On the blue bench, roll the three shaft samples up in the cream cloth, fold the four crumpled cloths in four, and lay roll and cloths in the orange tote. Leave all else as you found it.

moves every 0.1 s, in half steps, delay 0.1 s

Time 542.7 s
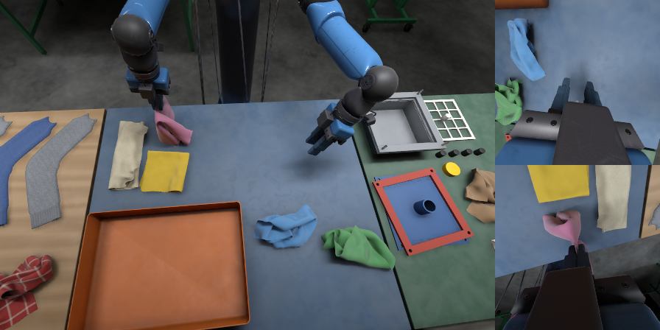C567 R440642355490600499400490498006e445589435 L556643323465592481502521598031e554591411

R468504500500500506500
R478502500
R487502501
R494502500
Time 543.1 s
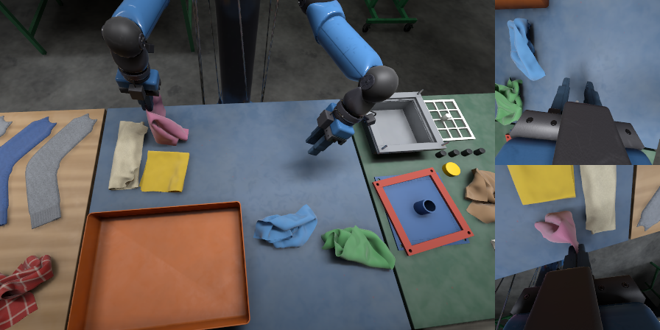C567 R433643355487599500401487498006e447589435 L556643323465592481502521598031e554591411

R498500501
hold
hold
hold
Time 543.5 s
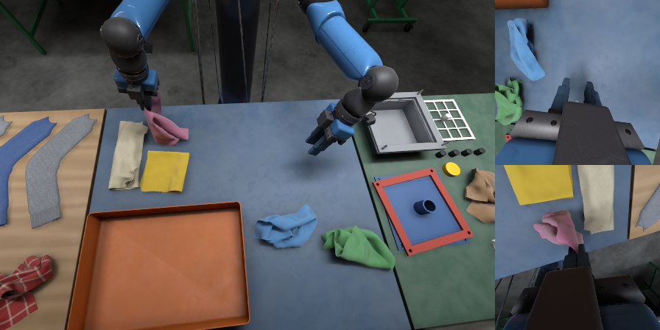C567 R432643355486599499401486498006e447588435 L556643323465592481502521598031e554591411

hold
hold
hold
hold
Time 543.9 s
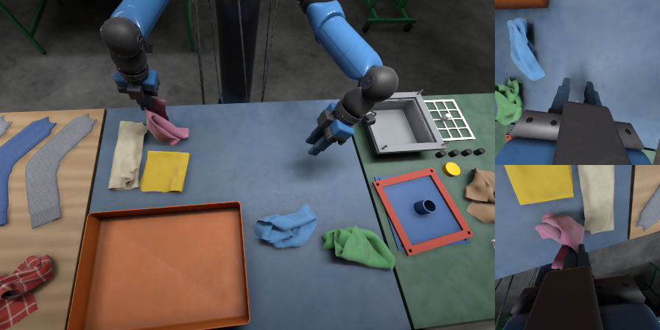C567 R432643355486599500401486498006e447589435 L556643323465592481502521598031e554591411

hold
hold
hold
hold
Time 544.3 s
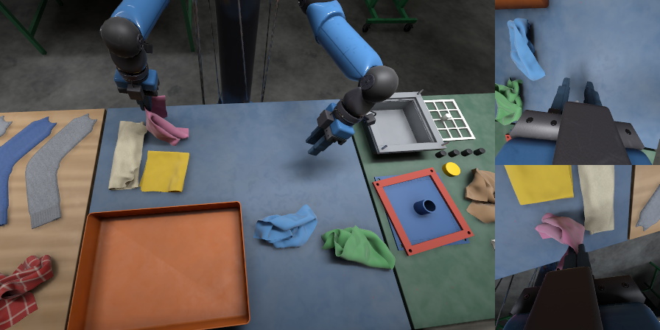C567 R432643355486599500401486498006e447589435 L556643323465592481502521598031e554591411

hold
hold
hold
hold
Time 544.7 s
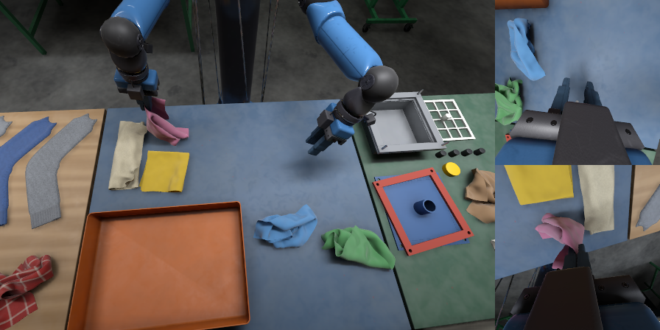C567 R432643355487599500401486498006e447589435 L556643323465592481502521598031e554591411

hold
hold
hold
hold
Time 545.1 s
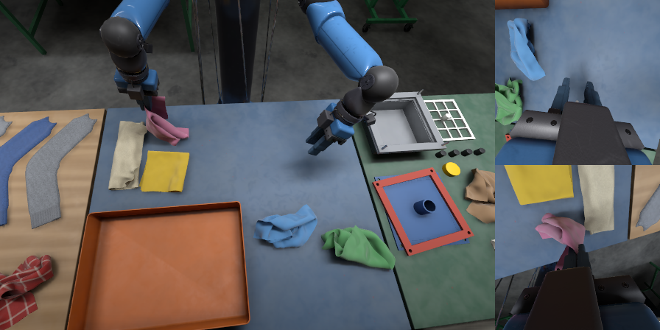C567 R432643355487599500401487498006e447589435 L556643323465592481502521598031e554591411

hold
hold
hold
hold
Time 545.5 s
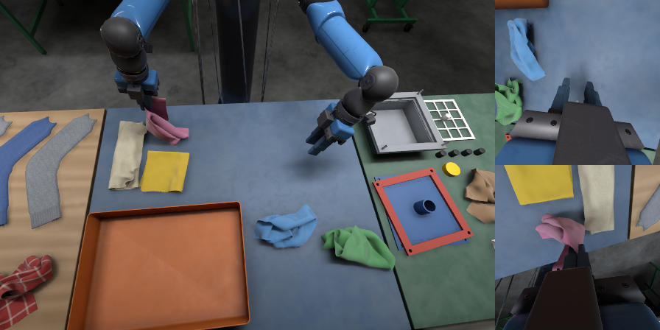C567 R432643355486599500401486498006e447589435 L556643323465592481502521598031e554591411

hold
hold
hold
hold
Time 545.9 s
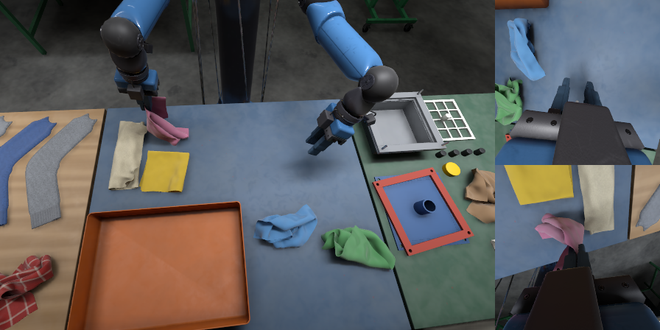C567 R432643355486599500401486498006e447589435 L556643323465592481502521598031e554591411

R500500500500500500500
hold
hold
hold
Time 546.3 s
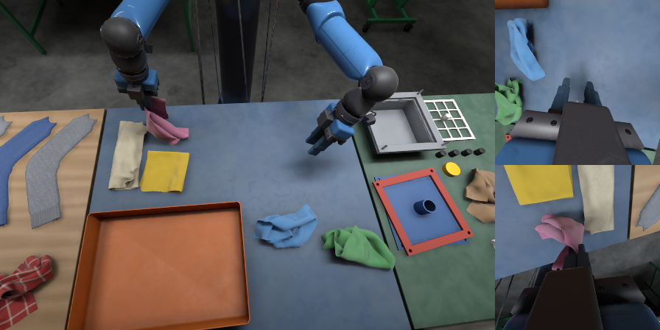C567 R432643355486599500401486498006e447589435 L556643323465592481502521598031e554591411

hold
hold
hold
hold
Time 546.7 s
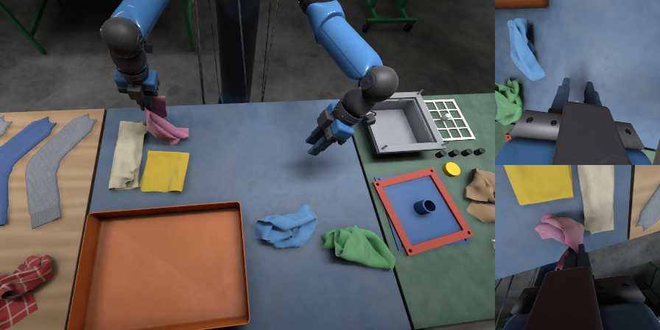C567 R432643355486599500401486498006e447589435 L556643323465592481502521598031e554591411

hold
hold
hold
hold
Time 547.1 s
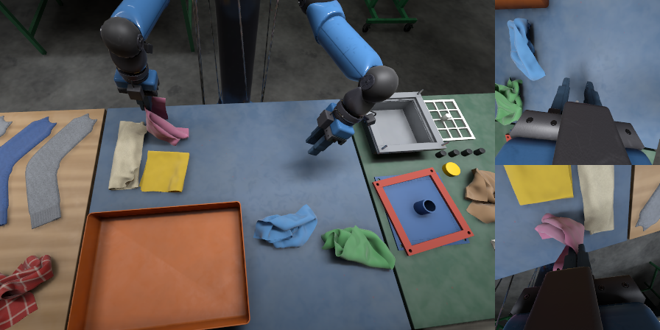C567 R432643355486599500401486498006e447589435 L556643323465592481502521598031e554591411

hold
hold
hold
hold
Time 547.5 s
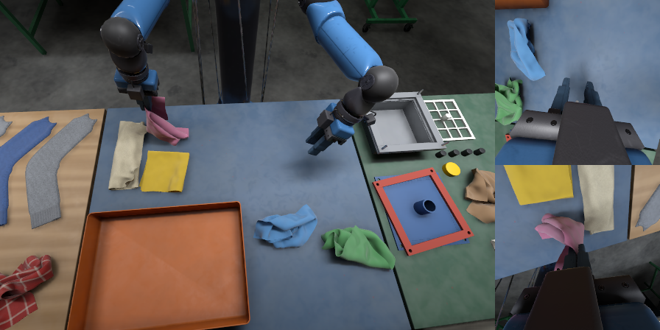C567 R432643355486599500401486498006e447589435 L556643323465592481502521598031e554591411

hold
hold
hold
hold
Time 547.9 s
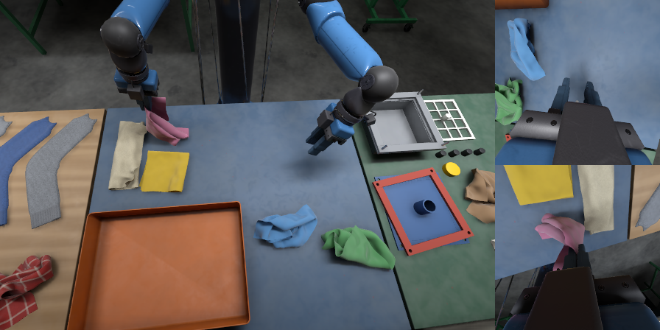C567 R432643355486599500401486498006e447589435 L556643323465592481502521598031e554591411

hold
hold
hold
hold
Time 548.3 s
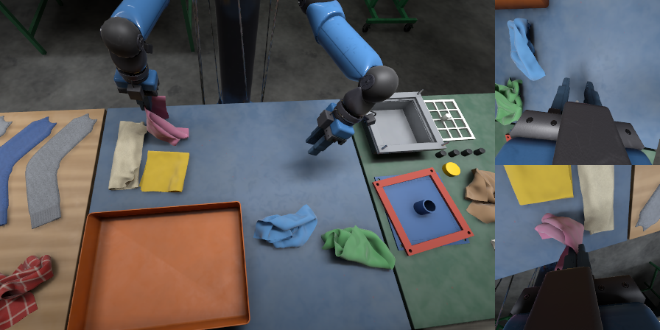C567 R432643355486599500401486498006e447589435 L556643323465592481502521598031e554591411

hold
hold
hold
hold
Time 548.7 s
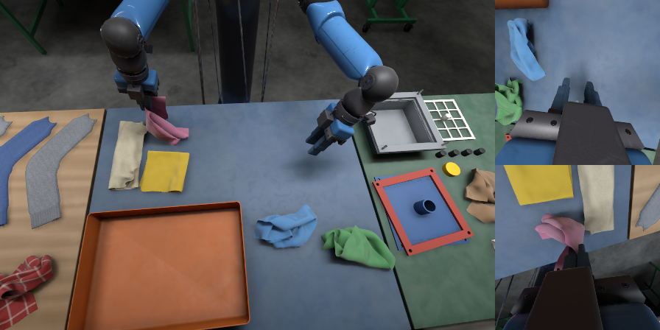C567 R432643355486599500401486498006e447589435 L556643323465592481502521598031e554591411

hold
hold
hold
hold
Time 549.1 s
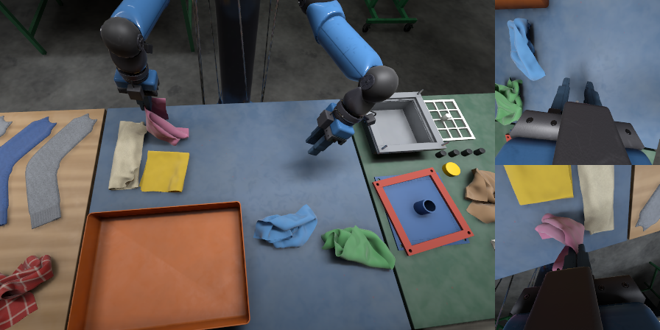C567 R432643355486599500401486498006e447589435 L556643323465592481502521598031e554591411

hold
hold
hold
hold
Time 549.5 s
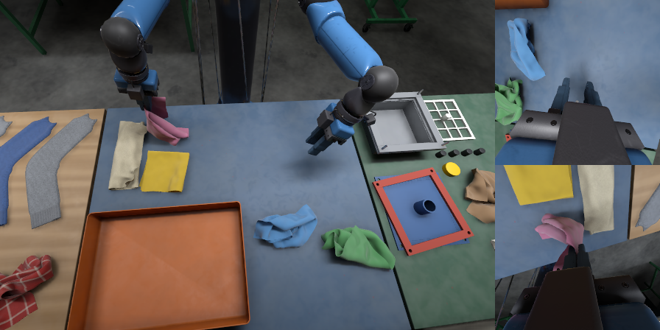C567 R432643355486599500401486498006e447589435 L556643323465592481502521598031e554591411

hold
hold
hold
hold
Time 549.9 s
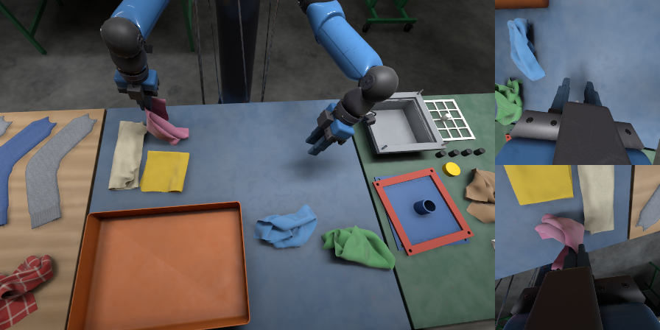C567 R432643355486599500401486498006e447589435 L556643323465592481502521598031e554591411

hold
hold
hold
hold
